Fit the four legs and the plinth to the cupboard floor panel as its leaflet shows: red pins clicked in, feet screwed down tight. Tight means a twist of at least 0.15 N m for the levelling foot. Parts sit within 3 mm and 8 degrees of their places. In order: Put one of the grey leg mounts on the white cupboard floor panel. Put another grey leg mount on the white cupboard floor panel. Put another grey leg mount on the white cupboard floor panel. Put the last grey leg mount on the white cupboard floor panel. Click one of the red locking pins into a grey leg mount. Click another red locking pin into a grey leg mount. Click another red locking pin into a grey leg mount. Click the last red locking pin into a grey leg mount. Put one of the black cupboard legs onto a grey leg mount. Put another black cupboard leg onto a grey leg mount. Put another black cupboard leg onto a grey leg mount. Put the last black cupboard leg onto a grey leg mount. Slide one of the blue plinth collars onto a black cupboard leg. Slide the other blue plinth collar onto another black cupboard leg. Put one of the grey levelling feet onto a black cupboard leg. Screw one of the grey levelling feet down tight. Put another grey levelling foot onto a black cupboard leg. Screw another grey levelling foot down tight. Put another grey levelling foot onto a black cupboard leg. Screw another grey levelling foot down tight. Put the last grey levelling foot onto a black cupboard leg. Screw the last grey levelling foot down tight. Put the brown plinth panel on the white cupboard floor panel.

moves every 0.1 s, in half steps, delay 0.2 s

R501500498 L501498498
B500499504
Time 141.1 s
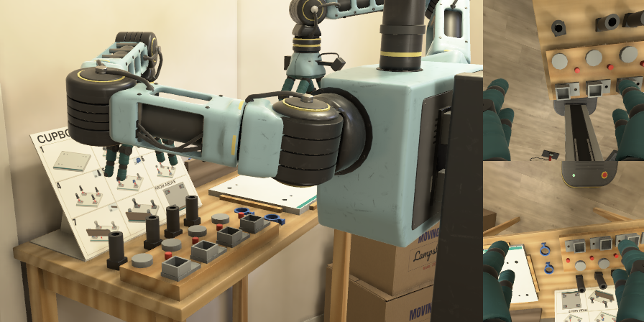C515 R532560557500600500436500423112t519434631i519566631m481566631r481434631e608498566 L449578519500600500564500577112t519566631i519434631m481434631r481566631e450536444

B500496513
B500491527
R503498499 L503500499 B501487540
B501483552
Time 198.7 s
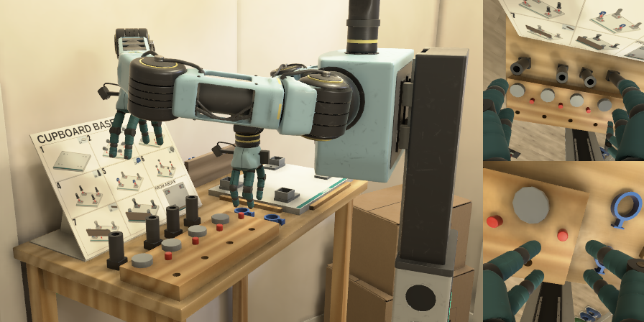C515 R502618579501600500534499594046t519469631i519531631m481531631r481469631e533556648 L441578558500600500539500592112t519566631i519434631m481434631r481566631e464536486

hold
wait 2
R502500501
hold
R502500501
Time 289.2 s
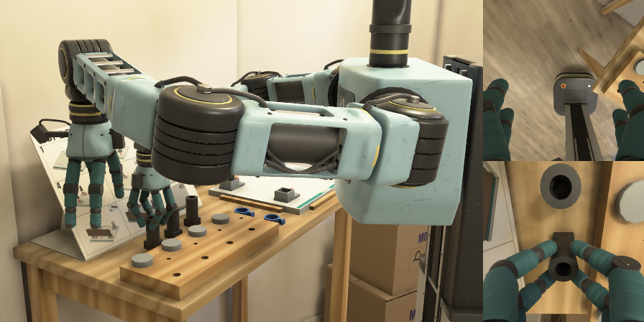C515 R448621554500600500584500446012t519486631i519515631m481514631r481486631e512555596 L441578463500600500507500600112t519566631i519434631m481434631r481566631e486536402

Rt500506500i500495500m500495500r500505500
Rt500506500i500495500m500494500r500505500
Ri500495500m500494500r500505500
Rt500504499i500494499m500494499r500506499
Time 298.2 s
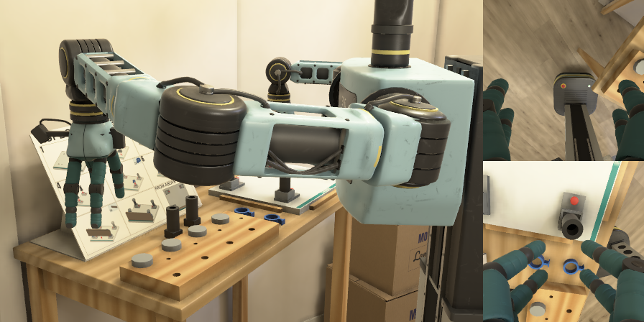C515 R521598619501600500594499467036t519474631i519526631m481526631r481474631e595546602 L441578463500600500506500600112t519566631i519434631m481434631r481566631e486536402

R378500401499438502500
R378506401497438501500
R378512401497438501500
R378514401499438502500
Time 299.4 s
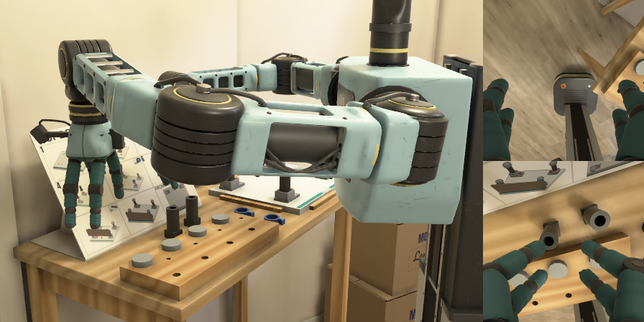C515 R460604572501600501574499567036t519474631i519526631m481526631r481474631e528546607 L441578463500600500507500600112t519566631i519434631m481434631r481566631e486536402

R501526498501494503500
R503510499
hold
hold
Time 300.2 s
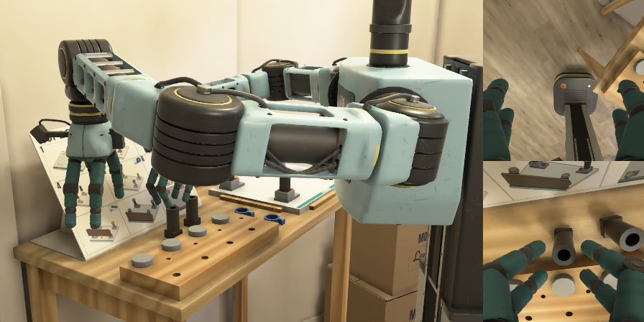C515 R457613570500600501566499575036t519474631i519526631m481526631r481474631e524549605 L441578463500600500506500600112t519566631i519434631m481434631r481566631e486536402

R504534500500498500500t500504500i500496500m500496500r500504500
R503532499t500501500i500498500m500499500r500502500
R501524498t500505499i500492498m500493498r500508498
R501512496t500502499i500497499m500497499r500503499
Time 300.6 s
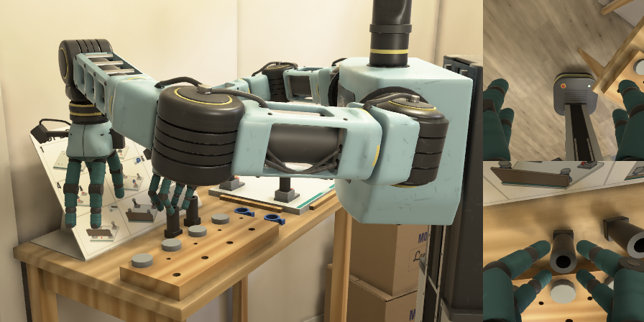C515 R457619570500600500565500576025t519480631i519521631m481522631r481479631e524550605 L441578463500600500507500600112t519566631i519434631m481434631r481566631e486536402

Rt500506499i500491498m500491498r500509498
Rt500500501i500500501m500500501r500500501
Rt500503499i500495499m500496499r500505499
Rt500497501i500505502m500504502r500495502
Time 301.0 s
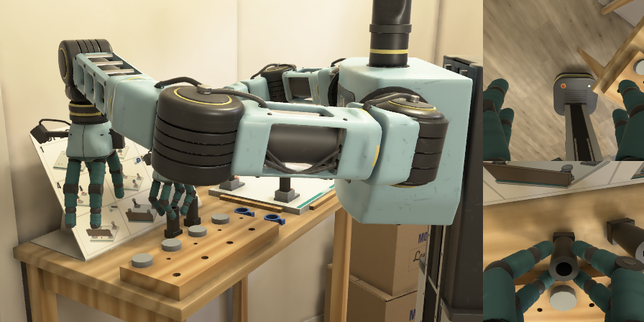C515 R457621570500600500565500576015t519484630i519515630m481516629r481485630e524551605 L441578463500600500507500600112t519566631i519434631m481434631r481566631e486536402

Rt500503501i500498501m500498501r500502501
Ri500498501r500502501
Rt500504500m500496500
Rt500505500i500495500m500496500r500505500
Rt500505500i500495500m500496500r500504500
Rt500505500i500495500m500496500r500505500
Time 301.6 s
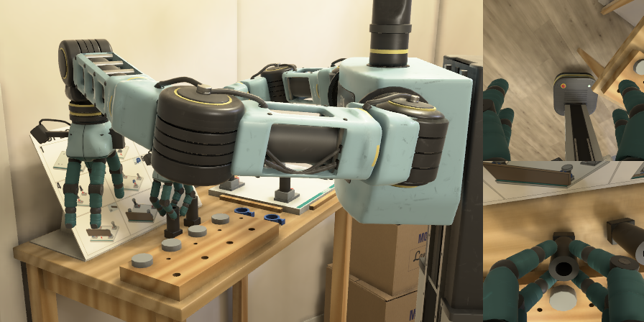C515 R457621570500600500565500576010t519486631i519513631m481515631r481487631e524551605 L441578463500600500507500600112t519566631i519434631m481434631r481566631e486536402

Rt500505500i500495500m500496500r500505500
Rt500506500i500494500m500495500r500506500
Rm500495500r500506500
Rm500494500
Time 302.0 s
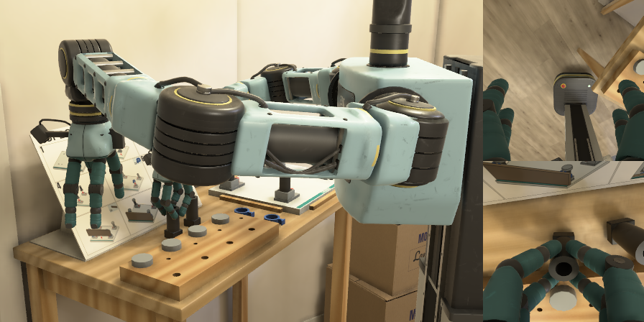C515 R457621570500600500565500576003t519491632i519510632m481512631r481490632e524551605 L441578463500600500507500600112t519566631i519434631m481434631r481566631e486536402

Ri500495498m500497499r500504498
Rt500507497i500489496m500491497r500510496
Rt499509495i500485493m500488494r500514493
Rt499512494i500481491m500483492r500519491
R503496499t499512494i500481490m500483491
R503480499t499512494i500480489m500481490r500520489
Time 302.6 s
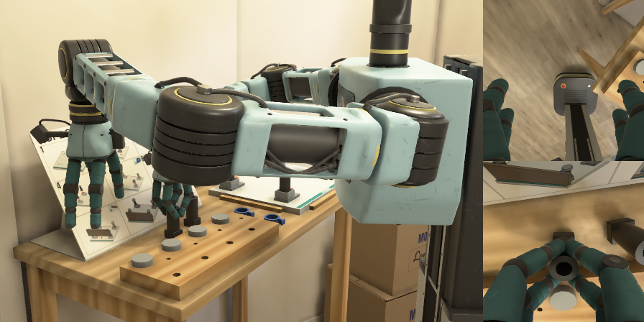C515 R457621570500600500565500576000t519495631i519507632m481508632r481493632e524551605 L441578463500600500507500600112t519566631i519434631m481434631r481566631e486536402

R503460499i500480489
R503440499
R503428499
R503422499
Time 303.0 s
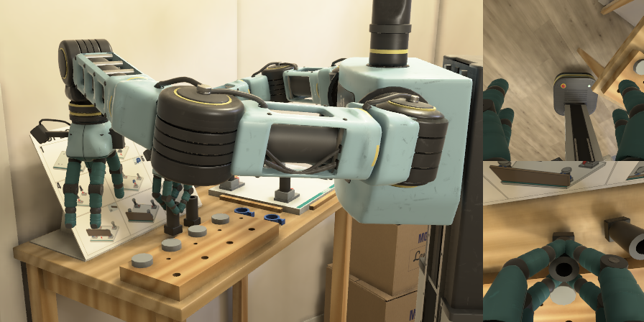C515 R457617570500600500565500576000t520497630i519506632m481507631r481494631e525550605 L441578463500600500507500600112t519566631i519434631m481434631r481566631e486536402

R501420498
R501428498
R501440498
R503462499
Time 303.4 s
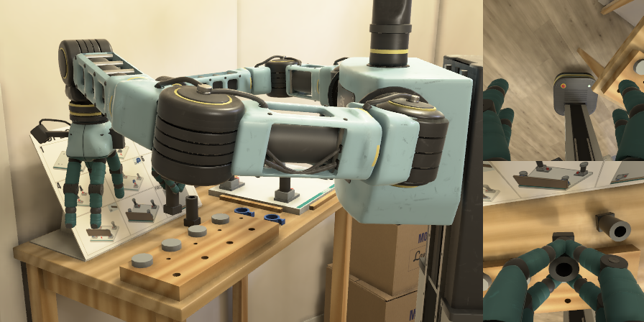C515 R457604570499600500565501576000t520497630i519506631m481507631r481494631e526547606 L441578463500600500507500600112t519566631i519434631m481434631r481566631e486536402

hold
hold
hold
hold
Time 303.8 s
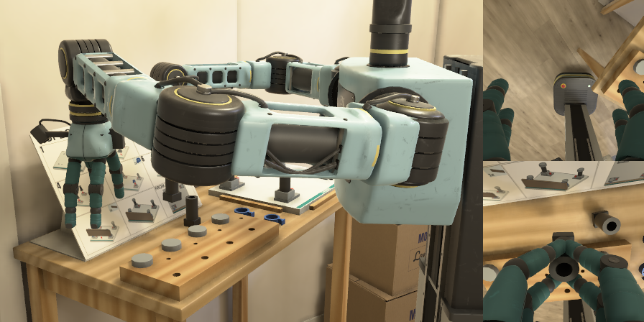C515 R457598570500600500565500576000t520497630i519506631m481507631r481494631e525545606 L441578463500600500507500600112t519566631i519434631m481434631r481566631e486536402

B497494497
B493483493
B488471488
R506500511 B483460483
B479451479
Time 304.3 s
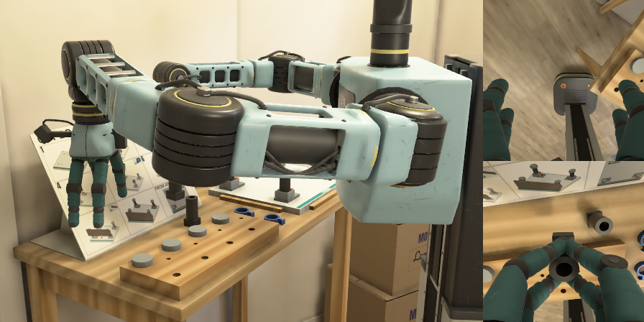C515 R460597574500600501566499575000t520497630i519506631m481507631r481494631e528545609 L442579467500600501508499600112t519566631i519434631m481434631r481566631e487536406

B476445477
B475441475
B474440474
B475443475
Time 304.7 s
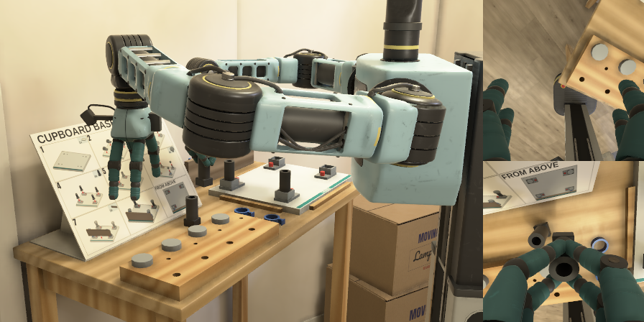C515 R477598603500600500571500571000t520497630i519506631m481507631r481494631e545545630 L453578497500600500514500599112t519566631i519434631m481434631r481566631e492536429

B477447478
B480454481
B484463484
B489474488
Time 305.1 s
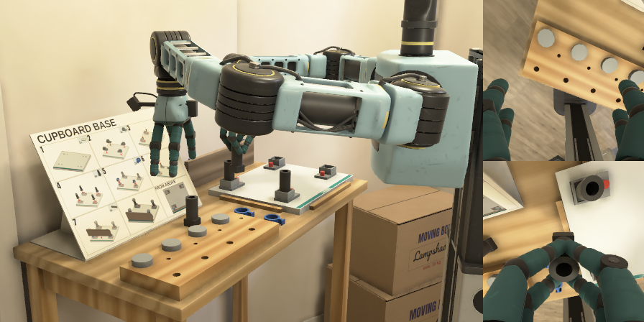C515 R498598632500600499575501566000t520497630i519506631m481507631r481494631e567545655 L466578529500600500521500598112t519566631i519434631m481434631r481566631e501536458

B495486494
hold
hold
hold
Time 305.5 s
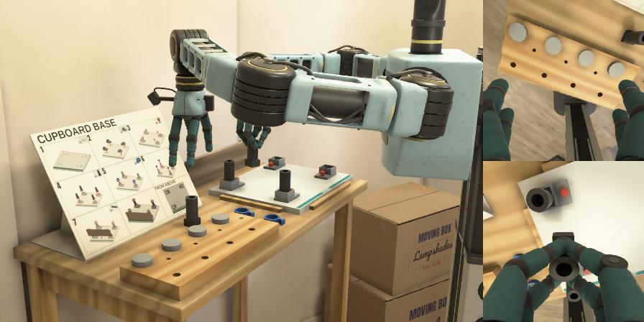C515 R507598643500600499577501564000t520497630i519506631m481507631r481494631e579545666 L472578541500600500524500597112t519566631i519434631m481434631r481566631e506536472

hold
hold
hold
hold
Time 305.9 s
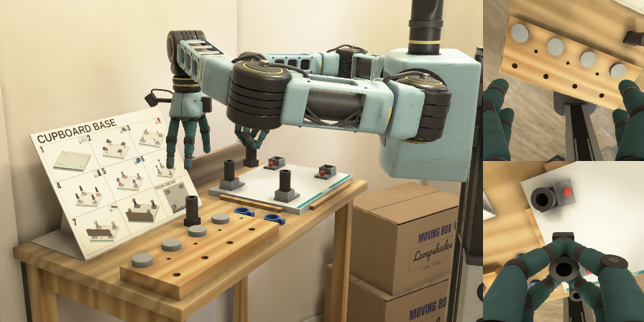C515 R506598642500600500577500564000t520497630i519506631m481507631r481494631e579545666 L471578540500600500524500597112t519566631i519434631m481434631r481566631e505536472

hold
hold
hold
hold
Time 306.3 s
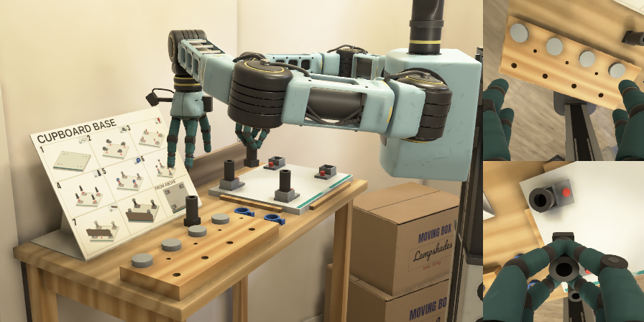C515 R506598642500600500577500564000t520497630i519506631m481507631r481494631e579545666 L471578540500600500524500597112t519566631i519434631m481434631r481566631e505536472

R512496520499498502500
R519496544499494504500
R530494572500492506500
R539492592499488508500
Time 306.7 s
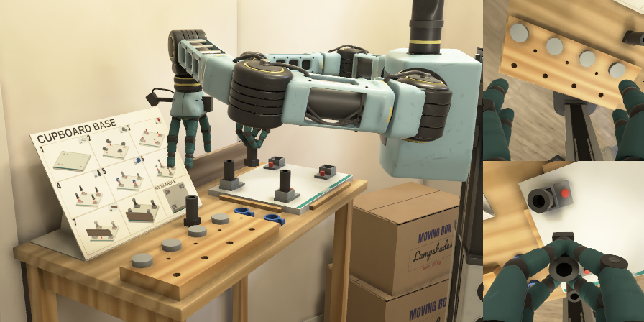C515 R507597644499600500577501564000t520497630i519506631m481507631r481494631e580545667 L471578540500600500524500597112t519566631i519434631m481434631r481566631e505536472

R547490611500486511500
R552488625500484511500
R554488632500484511500
R554488637500484511500
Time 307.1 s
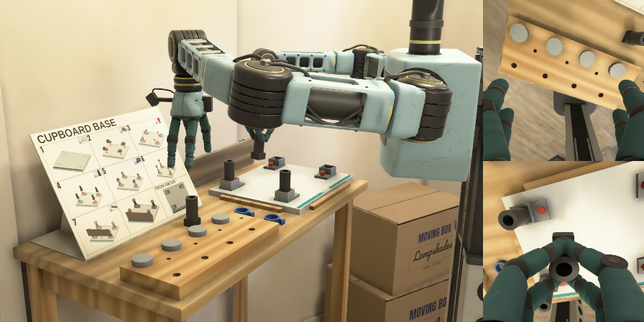C515 R513596661494600498572506570000t520497630i519506631m481507631r481494631e591545669 L471578540500600500524500597112t519566631i519434631m481434631r481566631e505536472

R554490637502484511500
R555494635502484511500
R553504628502484511500
R549516616502486511500
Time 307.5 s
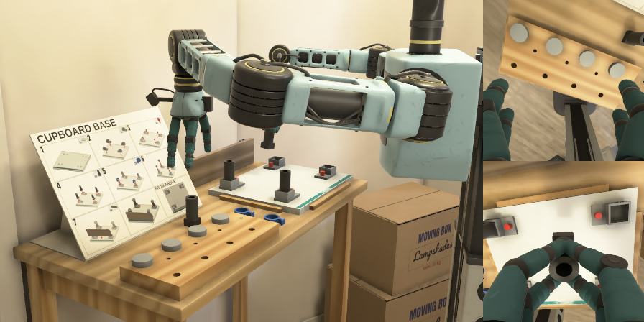C515 R522595686487599497564511576000t520497630i519506631m481507631r481494631e603545670 L471578540500600500524500597112t519566631i519434631m481434631r481566631e505536472

R540536591503488510500
R529550565503490508500
R514556536502492505500
R506550513
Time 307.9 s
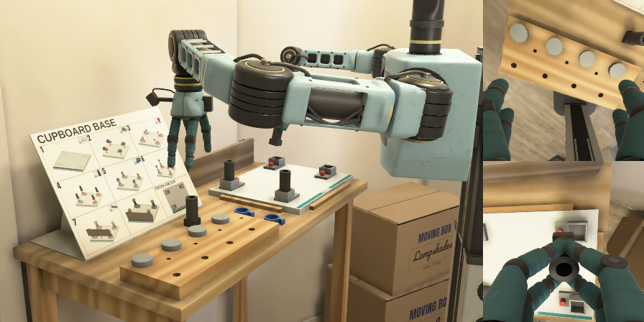C515 R530599706481598495556515581000t520497630i519506631m481507631r481494631e607545669 L471578540500600500524500597112t519566631i519434631m481434631r481566631e505536472

R502534501
R501514496
hold
hold
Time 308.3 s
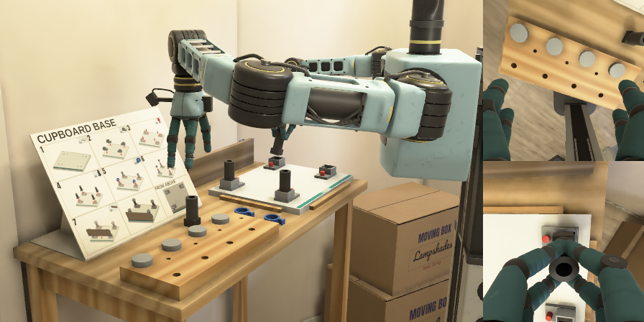C515 R531607709480598495554515583000t520497630i519506631m481507631r481494631e607546669 L471578540500600500524500597112t519566631i519434631m481434631r481566631e505536472

hold
hold
R500496496
hold
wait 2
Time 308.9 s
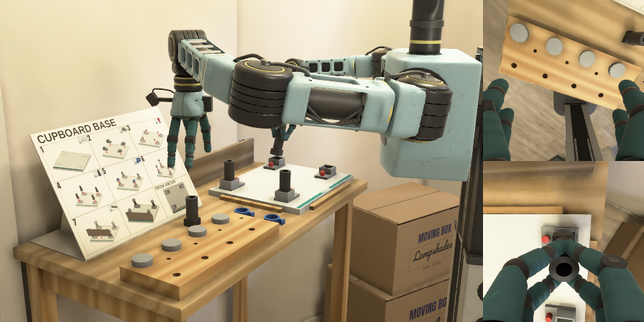C515 R531607709480598496554515583000t520497630i519506631m481507631r481494631e607546669 L471578540500600500524500597112t519566631i519434631m481434631r481566631e505536472

R501498496
R501502496502502501500
R502508494502504501500
R502510494
R501510496
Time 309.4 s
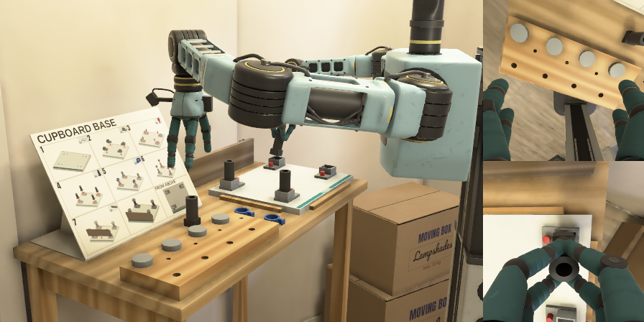C515 R531608709480598496554515583000t520497630i519506631m481507631r481494631e607546669 L471578540500600500524500597112t519566631i519434631m481434631r481566631e505536472

R503508497
R509504499
R511502500
R507502498500500496500
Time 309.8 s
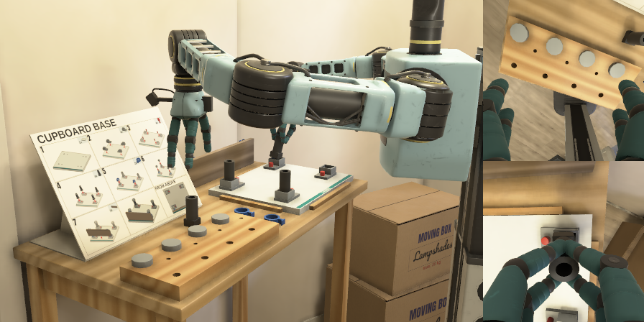C515 R531610708480598497555514582000t520497630i519506631m481507631r481494631e607546669 L471578540500600500524500597112t519566631i519434631m481434631r481566631e505536472

R500506496502500490500
R493506495503500486500
R489506496504500484500
R490506494504502484500
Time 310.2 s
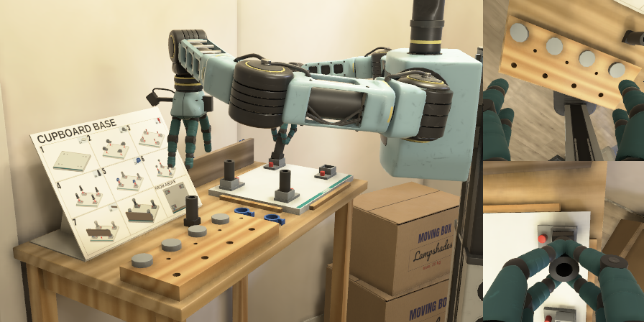C515 R532611709483598497556512582000t520497630i519506631m481507631r481494631e607546669 L471578540500600500524500597112t519566631i519434631m481434631r481566631e505536472

R490506494504502484500
R491506495503500486500
R493508495502500488500
R495510496504500491500
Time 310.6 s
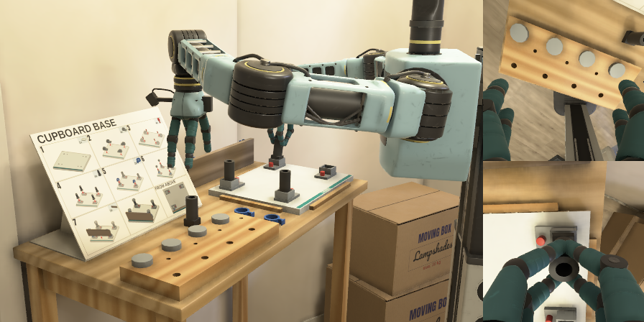C515 R530612708492600499557505582000t520497630i519506631m481507631r481494631e601547670 L471578540500600500524500597112t519566631i519434631m481434631r481566631e505536472

R495510496503500493500e477498499
R497510497502500494500
R497506497501500496500
hold
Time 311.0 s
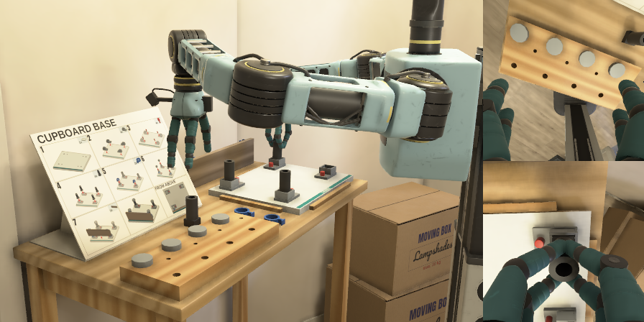C515 R529614708498600500557501582000t520497630i519506631m481507631r481494631e596548669 L471578540500600500524500597112t519566631i519434631m481434631r481566631e505536472

hold
hold
R501498498
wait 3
Ri500481490m500483492
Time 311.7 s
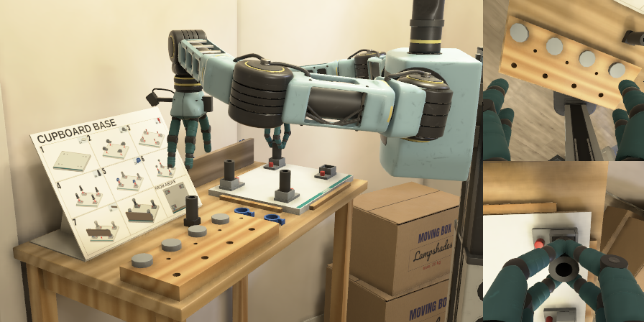C515 R529615708500600501557500582000t520497630i519506631m481507631r481494631e594548669 L471578540500600500524500597112t519566631i519434631m481434631r481566631e505536472

R501500496t499503497i500490494m500491495r500510494
R501502496t499487500i500508499m500507499r500493499
Rt499480501i500520500m500518500r500481500
Rt499479501i500522500m500520501r500480500
Rt499483500i500521500m500520501r500481500
Rt500492500i500509500m500509500r500492500
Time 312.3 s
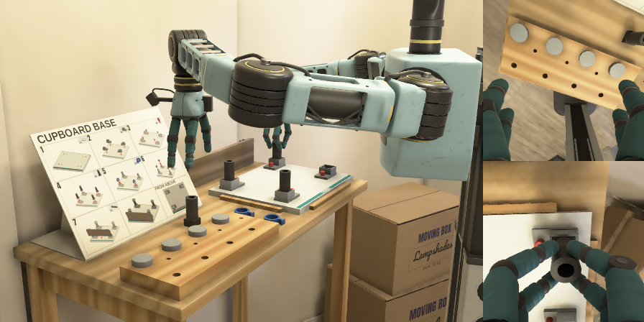C515 R529615708500600501557500582016t519483631i519515631m481515630r481485631e595548669 L471578540500600500524500597112t519566631i519434631m481434631r481566631e505536472

Rt500498500i500502500m500502500
Ri500498500m500498500r500501500
hold
Rt500501500i500498500
R501496498
hold
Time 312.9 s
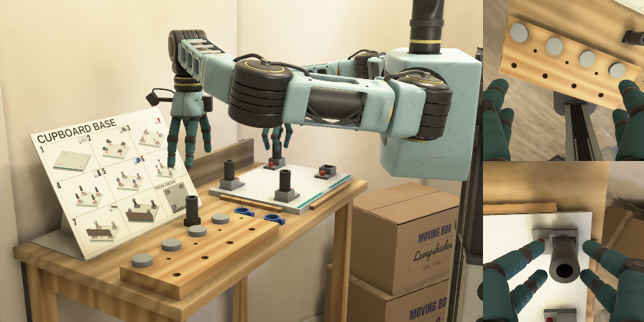C515 R528615708500600501557500582037t519473631i519527631m481526631r481474631e595548669 L471578540500600500524500597112t519566631i519434631m481434631r481566631e505536472

R501494496
R503490497
R503470497
R500446494
R487426472500498500500
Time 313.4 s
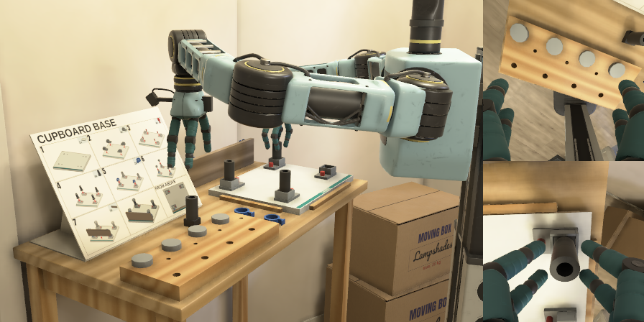C515 R529614708500600501557500582036t519474631i519526631m481526631r481474631e595548669 L471578540500600500524500597112t519566631i519434631m481434631r481566631e505536472

R474420445
R456434408
R441452381500498500500
R433474364500496500500
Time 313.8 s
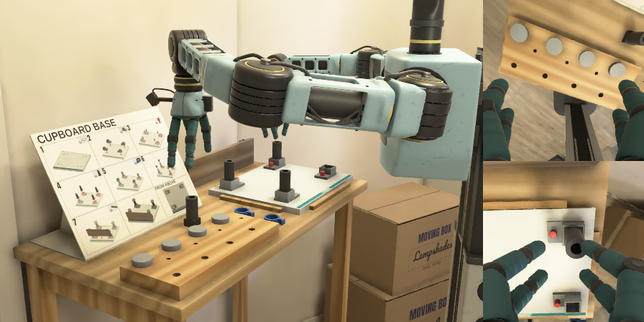C515 R526602702499600501556500583036t519474631i519526631m481526631r481474631e596546670 L471578540500600500524500597112t519566631i519434631m481434631r481566631e505536472

R428486358498496499500
R429494357
R430496355498496499500e430498488
R430496355e421496482
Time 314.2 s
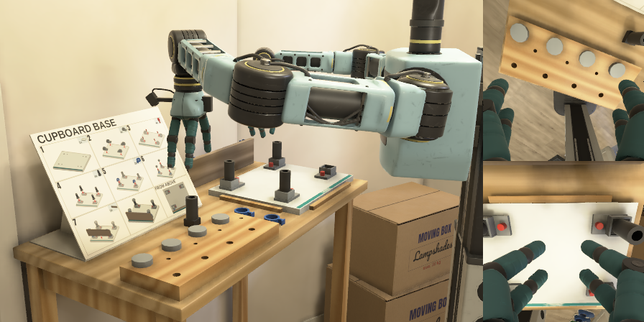C515 R514598680500600501555499584036t519474631i519526631m481526631r481474631e592545669 L471578540500600500524500597112t519566631i519434631m481434631r481566631e505536472

R430494355e415496476
R429494357497496501500e410498467
R431494357
R430496359
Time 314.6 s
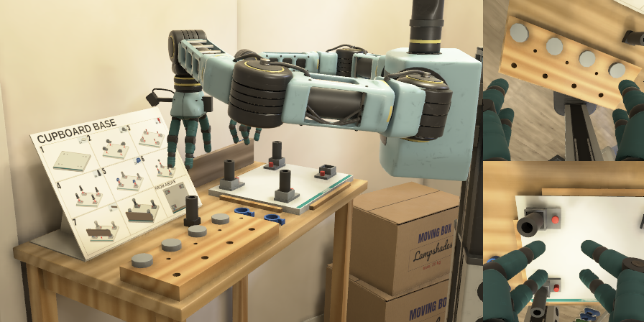C515 R501597655500600501554499584036t519474631i519526631m481526631r481474631e579545666 L471578540500600500524500597112t519566631i519434631m481434631r481566631e505536472

R431496357500496500500
R431496357
R431496357499496502500
R430500359
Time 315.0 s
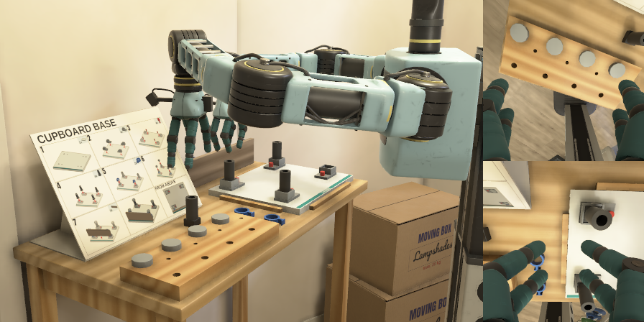C515 R488597630501600501552499586036t519474631i519526631m481526631r481474631e562545658 L471578540500600500524500597112t519566631i519434631m481434631r481566631e505536472

R431508362499498502500
R435522370499496502500
R443536381
R456554408
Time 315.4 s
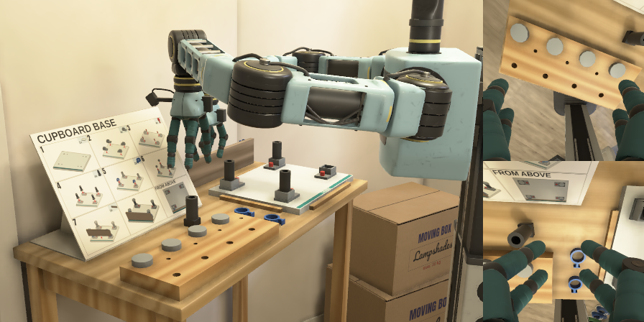C515 R475597605501600501550499586036t519474631i519526631m481526631r481474631e545545642 L471578540500600500524500597112t519566631i519434631m481434631r481566631e505536472

R469566436
R483566466499498504500
R494556487
R500536500
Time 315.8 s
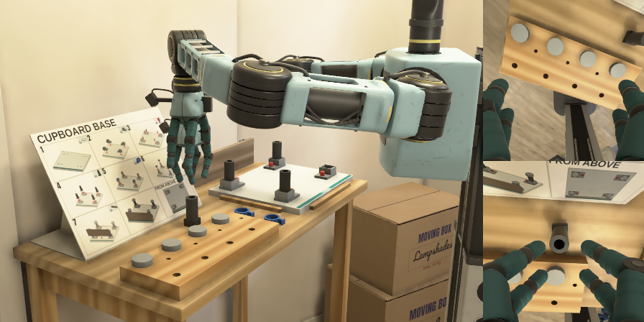C515 R467607589501600501549499587036t519474631i519526631m481526631r481474631e536548625 L471578539500600500524500597112t519566631i519434631m481434631r481566631e505536472

hold
hold
hold
hold
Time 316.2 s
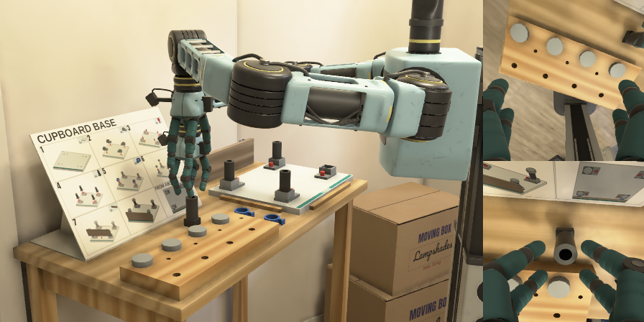C515 R467613588500600500549500587036t519474631i519526631m481526631r481474631e535552623 L471578540500600500524500597112t519566631i519434631m481434631r481566631e505536472

hold
R504500501
R505500504
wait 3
R506508500501502498500t500503500i500496500m500497500r500503500
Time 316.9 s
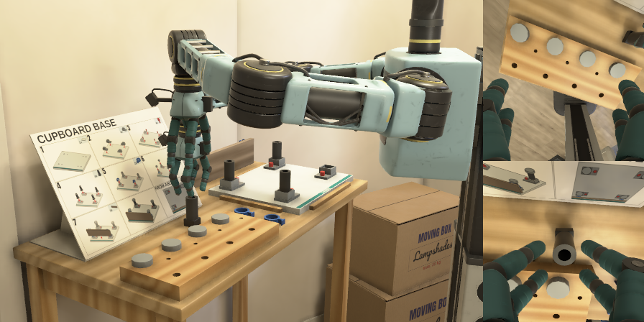C515 R467613589499600500549500587036t519474631i519526631m481526631r481474631e536552623 L471578540500600500524500597112t519566631i519434631m481434631r481566631e505536472

R506518500t500504500i500495500m500495500r500504500
R506530500t500505500i500495500r500504500
R504534500500502500500t500504500i500495500m500495500r500504500
R504532500t500501500i500498500m500499500r500501500
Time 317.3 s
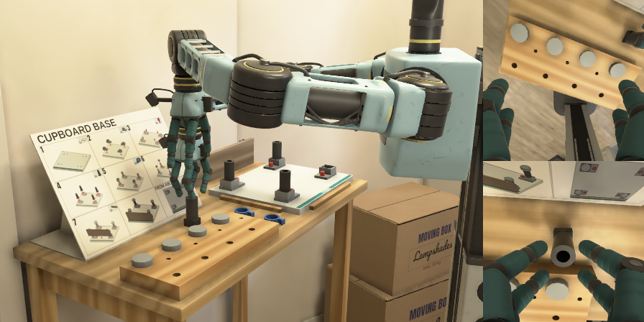C515 R467615589500600500549500587030t519477631i519523631m481523631r481476631e536553623 L471578540500600500524500597112t519566631i519434631m481434631r481566631e505536472

R504524501t500504499i500493498m500493498r500507498
R504514501t500502500i500499500m500499500r500502500
Rt500504499i500494498m500494498r500506498
Rt500499501i500501501m500501501r500498501
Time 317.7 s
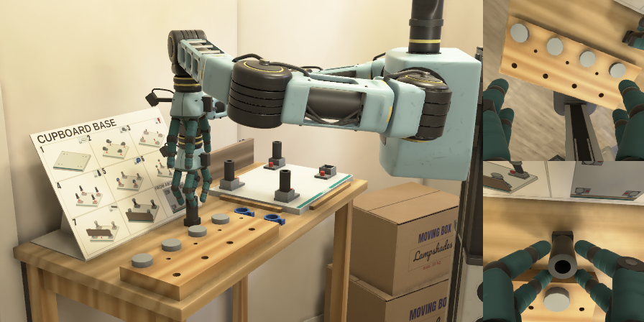C515 R467621589501600500550499587022t519480630i519518630m481519630r481481630e536555622 L471578540500600500524500597112t519566631i519434631m481434631r481566631e505536472

Rt500503499i500495499m500495499r500504499
Rt500499501i500503501m500502501r500498501
Rt500504501i500497501m500497501r500503501
Rt500503501i500497501m500497501
Rt500505500r500503501
Rt500506500i500495500m500495500r500504500
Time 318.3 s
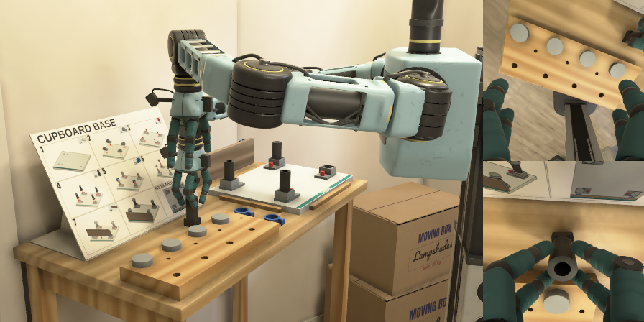C515 R467621589500600500550500587018t519482631i519516631m481517630r481482630e536556622 L471578540500600500524500597112t519566631i519434631m481434631r481566631e505536472

Rt500505500i500495500m500495500r500505500
Rt500505500i500495500m500495500r500505500
Rt500506500i500495500m500495500r500505500
Rt500506500i500494500m500494500r500505500
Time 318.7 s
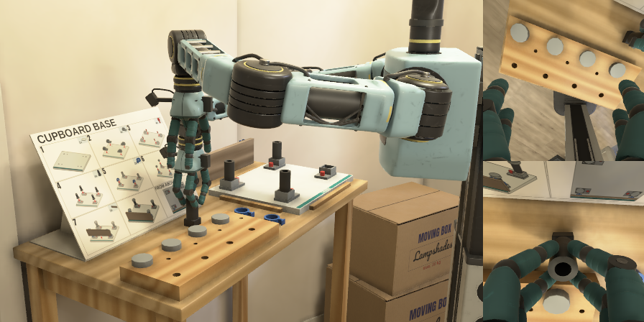C515 R467621589500600500550500587006t519489631i519511631m481512631r481486631e536556622 L471578540500600500524500597112t519566631i519434631m481434631r481566631e505536472

Rm500494499r500506499
Rt500504499m500494499r500506499
Rt500505498i500494498m500494498r500505498
Rt500510496i500487494m500487494r500512495
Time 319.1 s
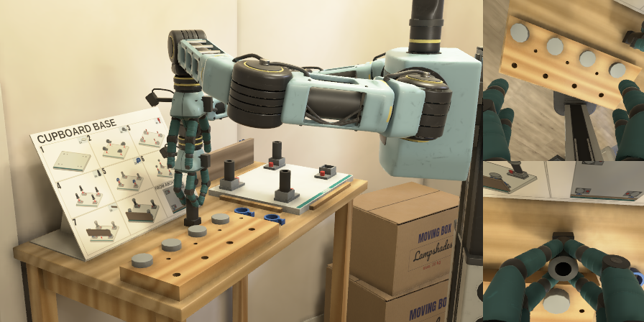C515 R467621589500600500550500587000t519492632i519508633m481509632r481490632e536555622 L471578540500600500524500597112t519566631i519434631m481434631r481566631e505536472

Rt499514493i500481490m500481490r500518491
Rt499514493i500479489m500479489r500520490
R504494500m500481490
R509474504
R516452513499500502500i500482490
